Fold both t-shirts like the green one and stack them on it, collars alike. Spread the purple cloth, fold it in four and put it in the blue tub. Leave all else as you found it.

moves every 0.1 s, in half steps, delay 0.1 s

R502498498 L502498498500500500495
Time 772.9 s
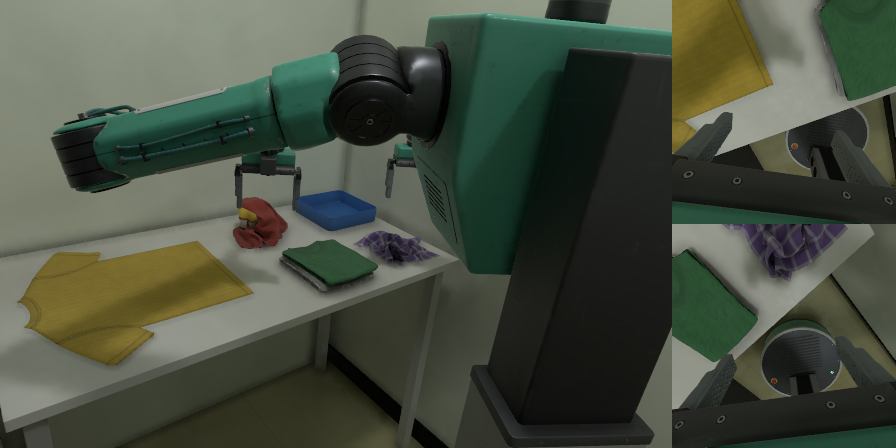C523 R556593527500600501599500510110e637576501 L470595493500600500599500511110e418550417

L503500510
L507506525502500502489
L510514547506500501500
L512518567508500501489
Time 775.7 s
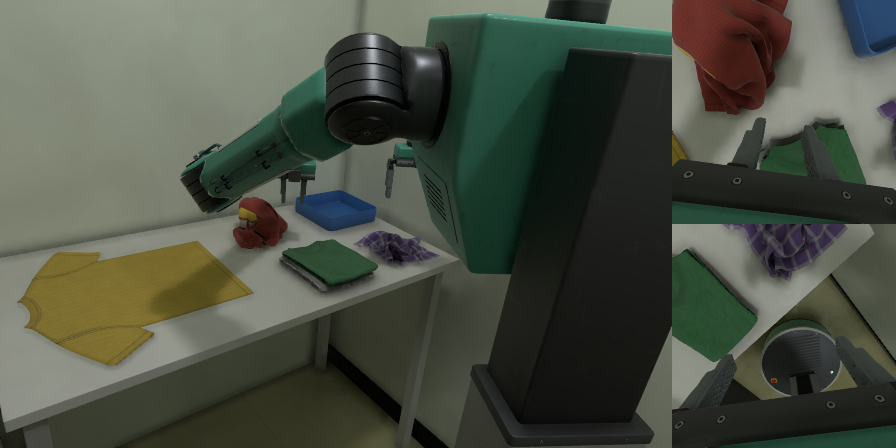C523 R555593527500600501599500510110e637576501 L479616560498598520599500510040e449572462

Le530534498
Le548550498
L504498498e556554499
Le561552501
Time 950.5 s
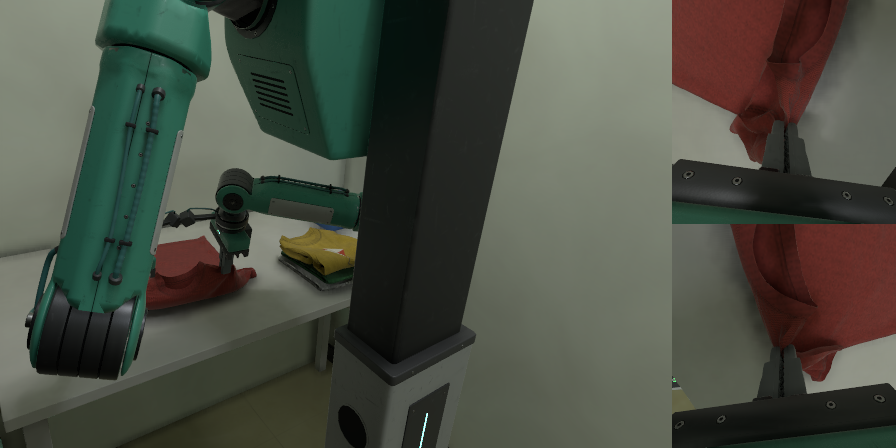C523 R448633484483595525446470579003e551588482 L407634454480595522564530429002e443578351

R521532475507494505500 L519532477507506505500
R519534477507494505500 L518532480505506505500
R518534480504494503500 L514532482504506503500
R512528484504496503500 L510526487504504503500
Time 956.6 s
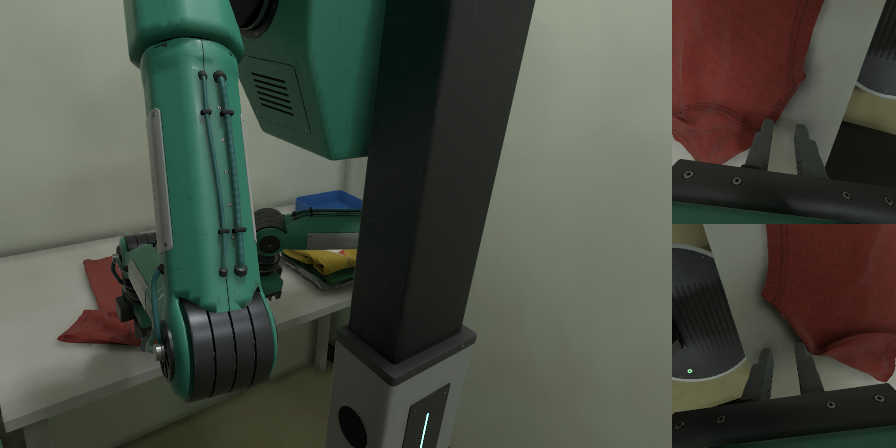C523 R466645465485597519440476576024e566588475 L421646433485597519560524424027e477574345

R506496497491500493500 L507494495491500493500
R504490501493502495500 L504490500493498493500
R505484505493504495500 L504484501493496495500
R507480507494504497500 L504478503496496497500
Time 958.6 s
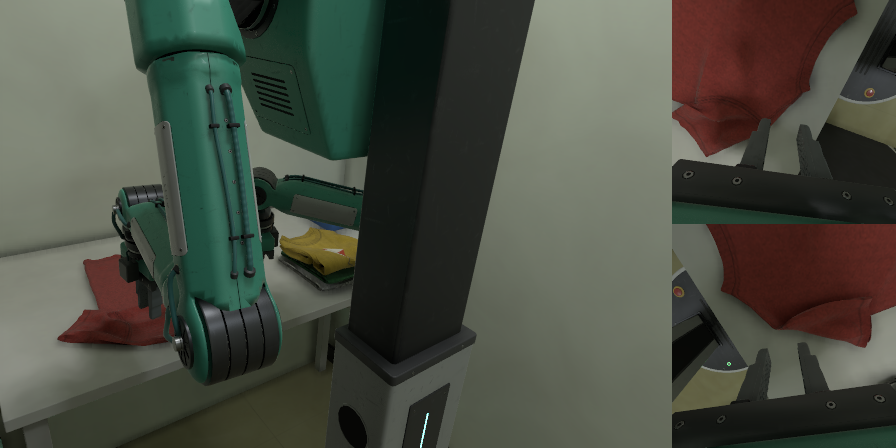C523 R463631479495600506465493593030e559588475 L422631439495600505576507436030e478581360

R470486550498534502500 L491486527500480498500
R470486550498534502500 L492486529500480498500
R468486550500534502500 L490486530502482500500
R468486550500534504503 L492486529502482498503e508510547
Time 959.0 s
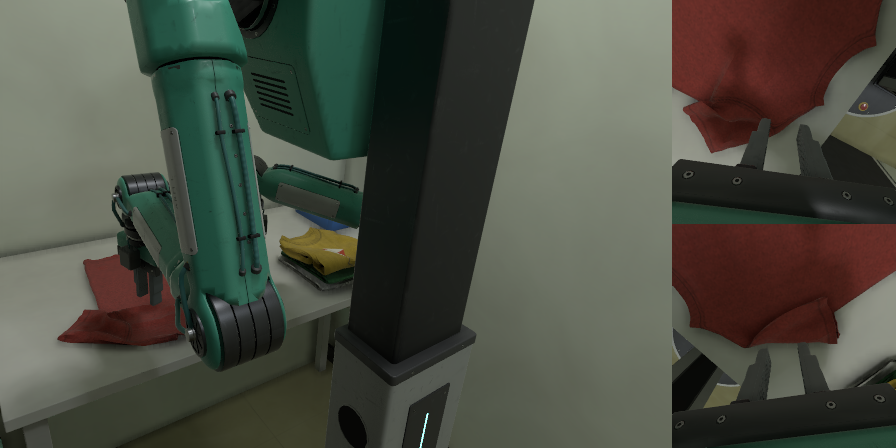C523 R456628490495600506490494599030e550588474 L420628446496600505585506447030e478583369

R468484550500534504500 L492484529502480498500
R470486552499534504500 L494484529500480498500
R468486550499536504500 L491486527500482498500
R468486550500536502500 L489486528500482500500
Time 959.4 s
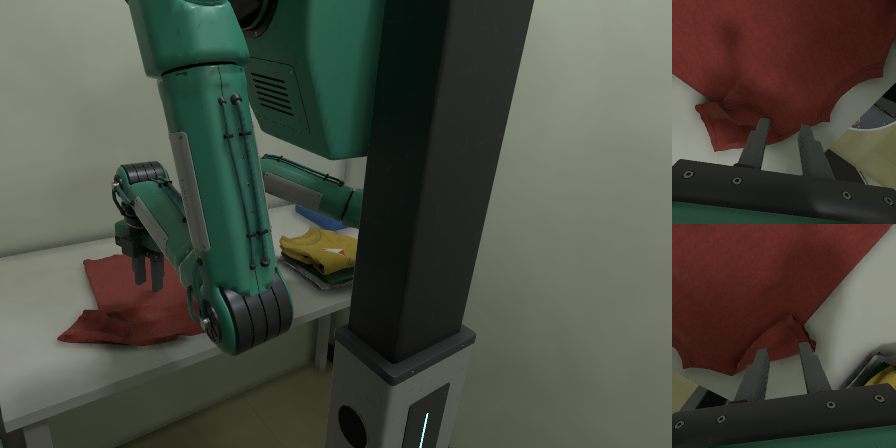C523 R449625501494600506516495599033e541588474 L418625452497600505592505460033e479585380

R470486550500534502500 L492484529502482500500
R470484550500534504500 L492484529502482498500
R470486550500534504500 L491486527502480498500
R468486550502534504500 L492486529502480498500
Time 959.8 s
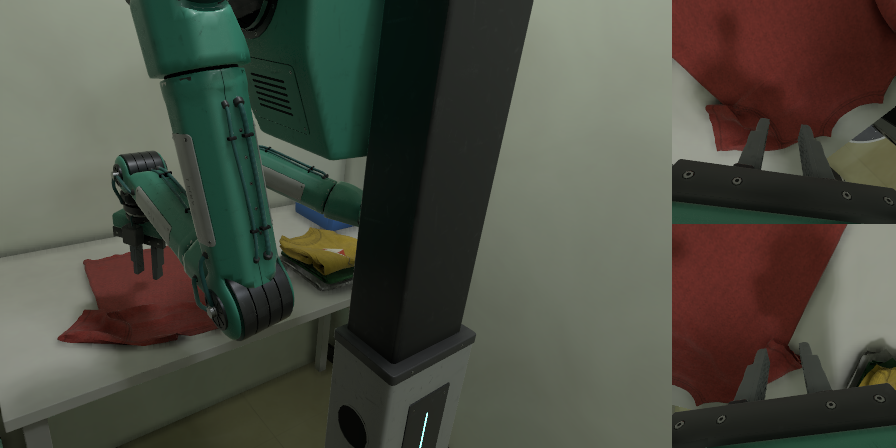C523 R443623511494600507538496592033e534586475 L415623458497600506596504472033e479586386

R468486550502534504500e462488533 L492486529500482498500e486504534
R468484550500534504500e467486542 L491484527500482500500e472506522
R470484552500534504500e465484541 L489484528502482500500e477504525
R470484550502534504500e467482544 L492486529502482498500e488502534
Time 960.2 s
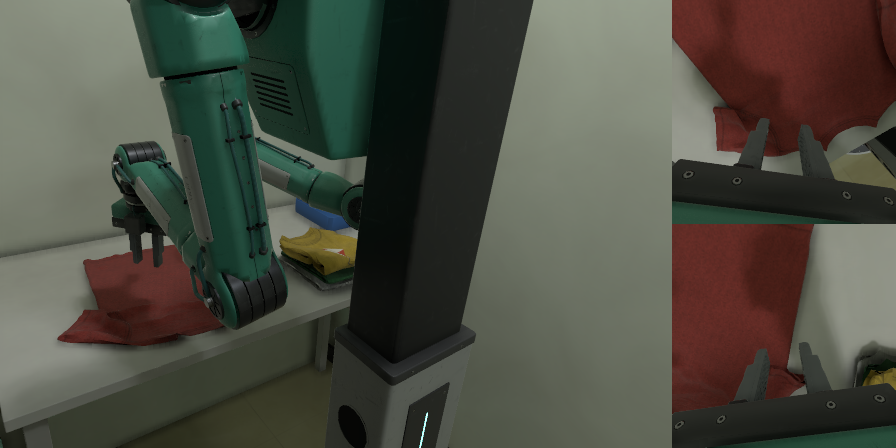C523 R435620522493599509561497579033e525584481 L413620464497600506599503486033e476587394

R470486550502534504500e468480548 L494486529502480498500e482502530
R468486552502534504500e468478550 L492484529502480500500e472504522
R468484552502534504500e463476541 L491484527502482500500e477502527
R468484550502534504503e457476527 L491486527502482498503e488500534
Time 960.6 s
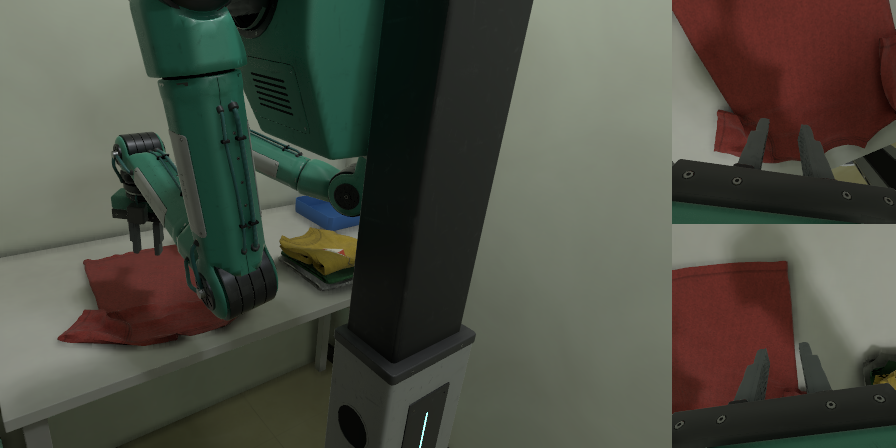C523 R428617534494599512579498561033e518580490 L411617471498600507600502500033e472587399

R470484550502536504500 L491486527502482498500e482500530
R470486548502534504500 L492484529502482500500e472502522
R469486546502532504500e462468533 L491486527502482500500e479500523
R473486542502528502500e469468542 L493488523502484500500e489496528
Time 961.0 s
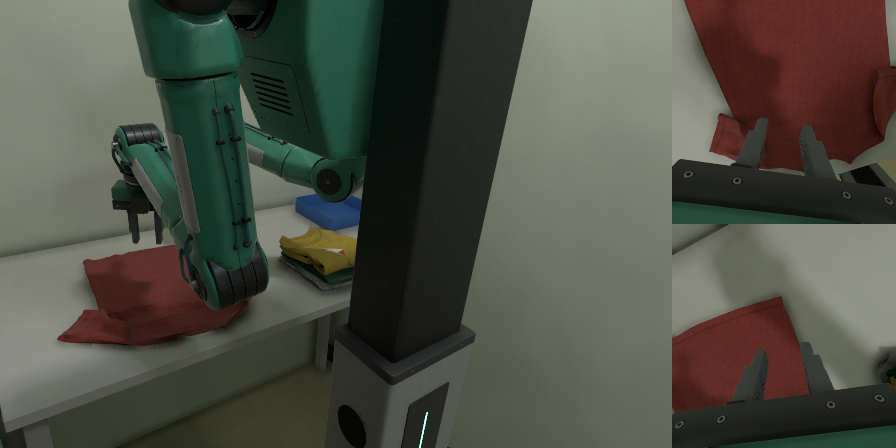C523 R421614544495599515592499538036e509574495 L409614477498600507599501514036e468587405

R480488535502524502500e474472533 L496488519502488498500e489498522
R487492524502518502500 L498490514502490500500e483500512
R493494511
L500498500
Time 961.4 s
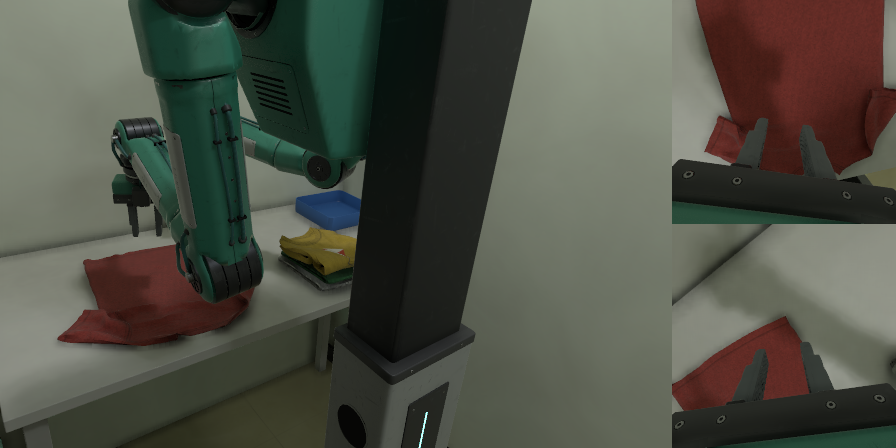C523 R416613552496599517597500523036e503568502 L407612481498600508597500523036e465587409

hold
hold
L502500500
R502508500e498508502 L502508500e497510504
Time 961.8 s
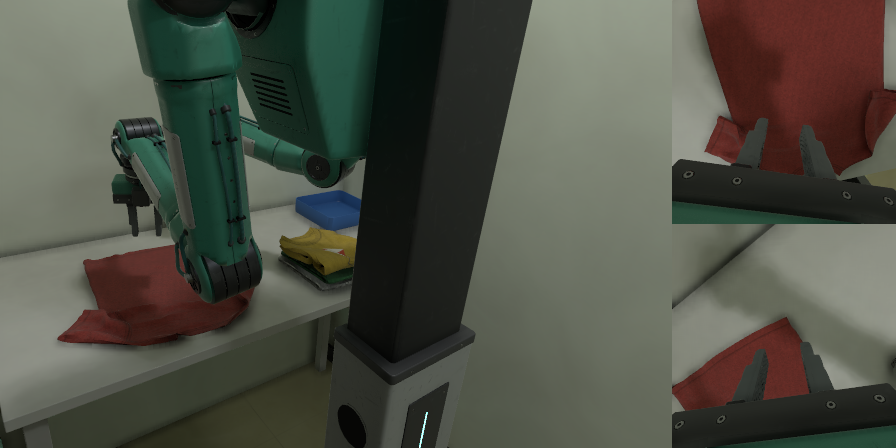C523 R416612551496598517597500523036e503568502 L407612481498600509597500523036e465587409

R502524500e498524502 L502524498e497526504
R504540498e498538502 L502540498e496540502
R502548498e498542500 L502548500e498544500
R502548500e498540500 L502548500e498542502
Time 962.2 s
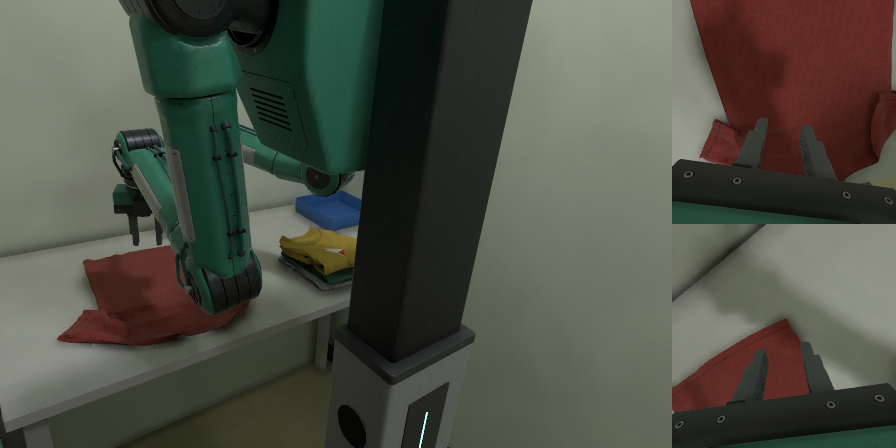C523 R416621551496599517597500523036e503576502 L407621481498600508597500523036e465594408

R502542500e498538502 L502542498e498540502
R502528498e496538502 L502528498e497540506
R502512498e496522502 L502512500500500500500e495526507
L502500500
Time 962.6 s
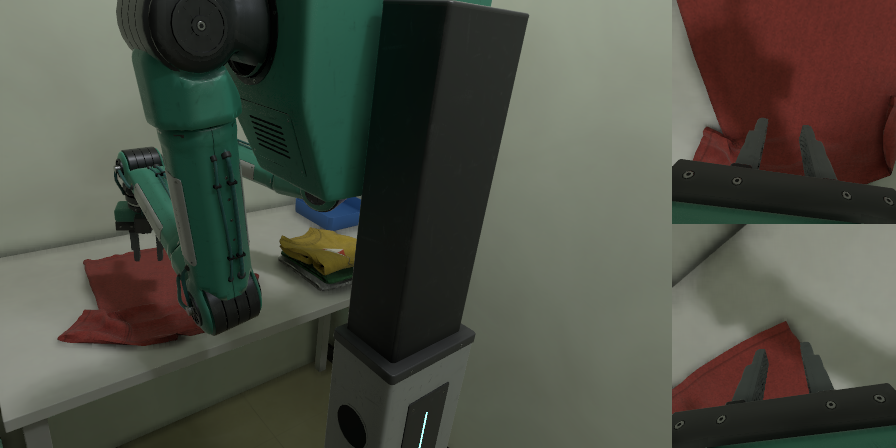C523 R416628551496599517597500523036e503584502 L407628481498600508597500523036e465602409

R502496500
hold
hold
hold
Le483502494
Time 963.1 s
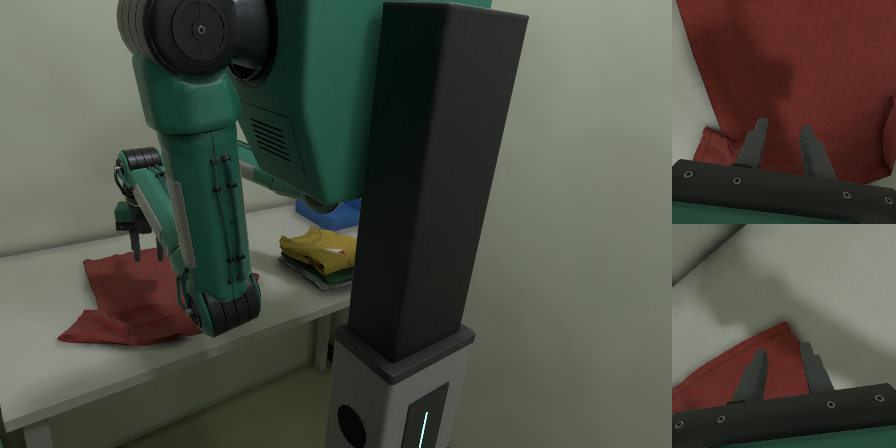C523 R416627551496598517597500523036e503583502 L407627481498600508597500523036e465602409

Le472504485
hold
hold
hold
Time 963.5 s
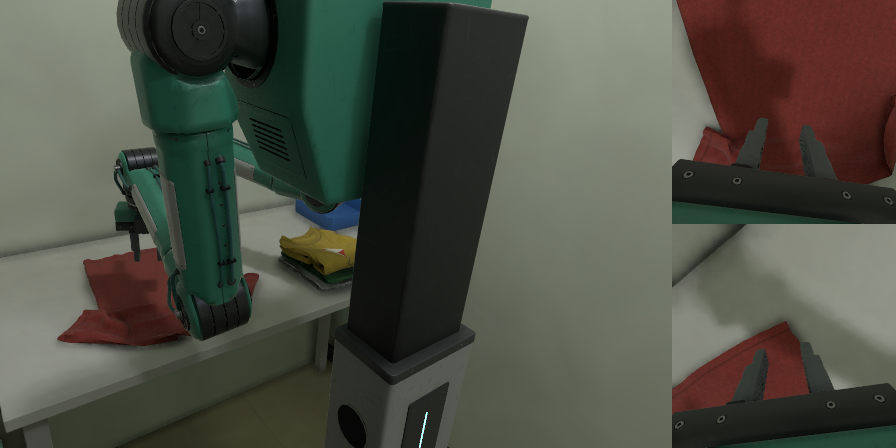C523 R416627551496598517597500523036e503583502 L407627481498600508597500523036e462603406

hold
B501500506
B504499519
B507497535
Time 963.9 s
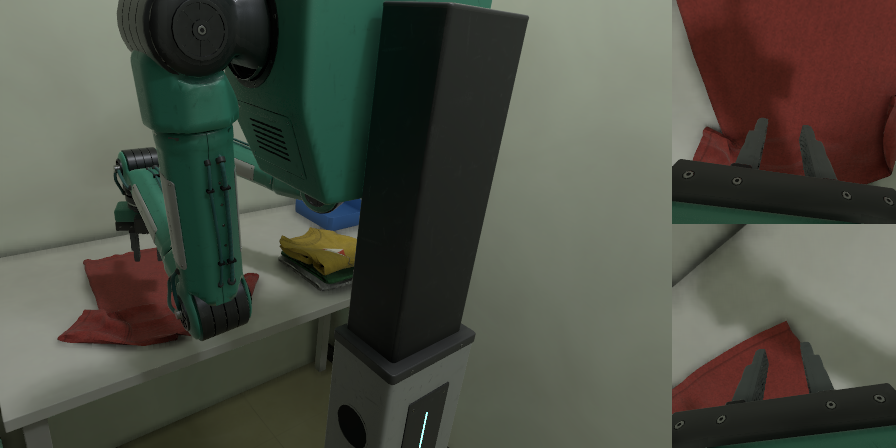C523 R416627551496598517597500524036e502583502 L407627481498600508597500524036e462602406

B510496549
B512495560
B514495567
B514495570
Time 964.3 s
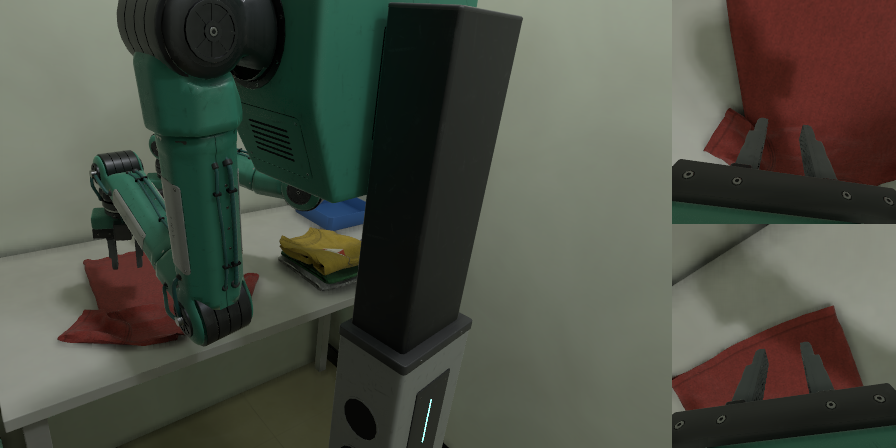C523 R394627538493599516592500539036e484583503 L396627467496600508592500539036e463602402

B514495569
B513495564
B511496555
B508497543
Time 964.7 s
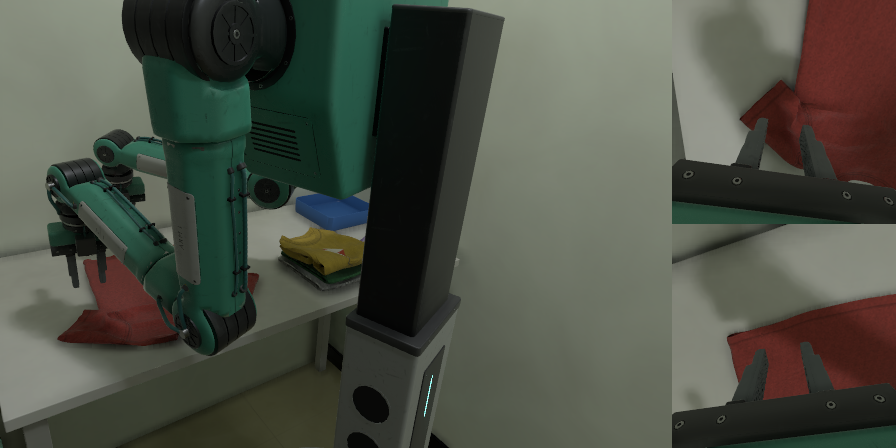C523 R370627517491599514582500557036e467583501 L387627448495600507582500557036e465602397

B505497529
B502498513
hold
hold
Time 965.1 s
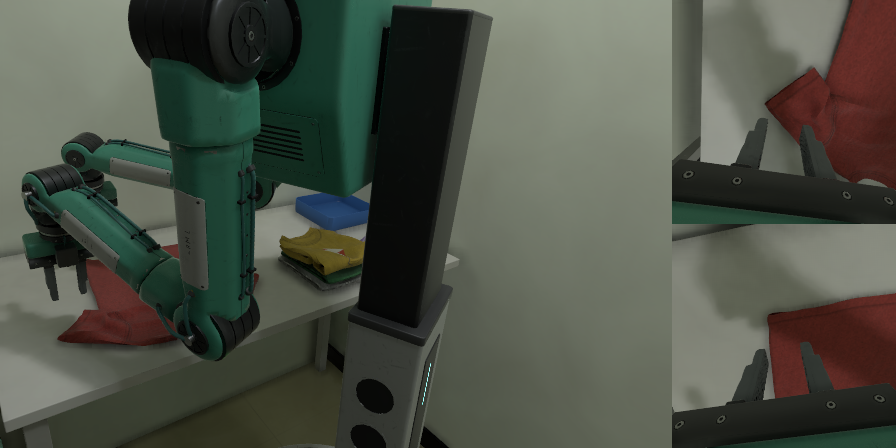C523 R363627508490598514578499563036e462583500 L384627440495600507578500562036e466603396

hold
hold
R500506500 L500506498
R498512500 L500514498
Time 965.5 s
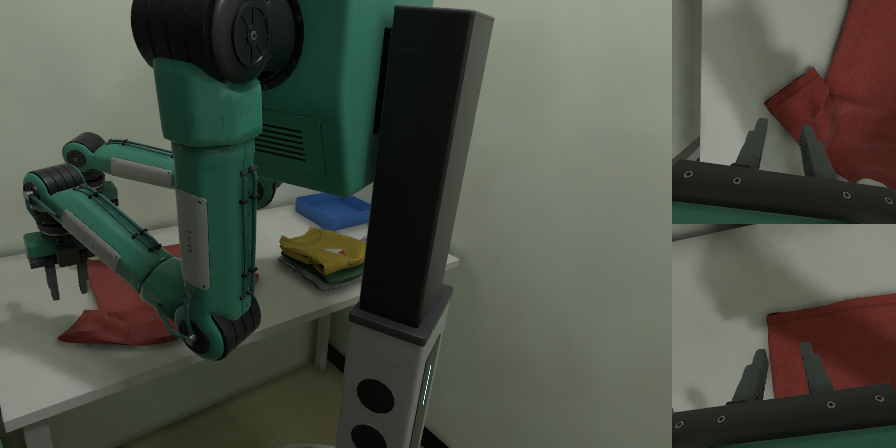C523 R363628508489598514578500562036e462583500 L385628441494600507578500562036e466603396

R496520500500498498500 L500522496500498500500
R492526503 L498528496
R490532503498498498500 L495534495502498500500
R490534503 L495536495502496500500
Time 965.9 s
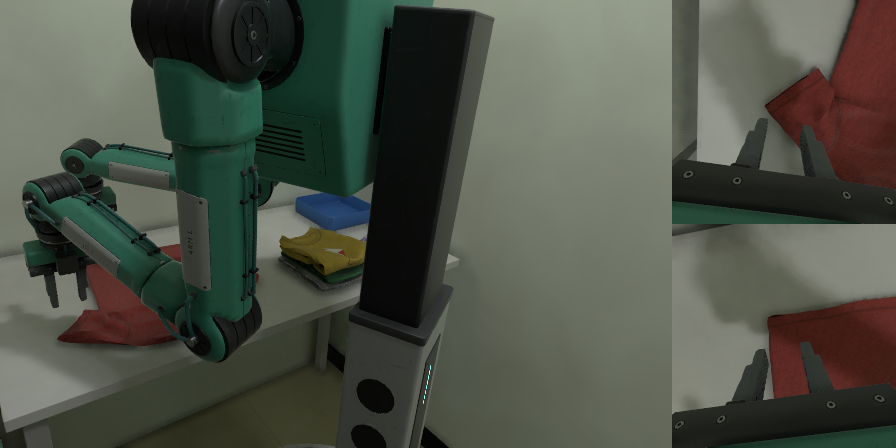C523 R361633509491599513577499563036e460582500 L384633440495600507578500563036e467603395

R492534503500498500500 L495536495
R492534503500496498500 L497536494500498500500
R490532503 L497534494500498498500
R492528501498498500500 L495530495
